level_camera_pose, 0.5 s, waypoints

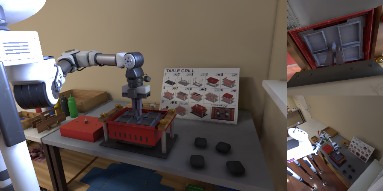R -44 284 726, 0 100 0, 91 0 -41, 8. Base. Camera 423, -2 28 96, 100 6 0
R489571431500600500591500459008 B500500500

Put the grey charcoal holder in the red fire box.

R489585431500600499591500459000
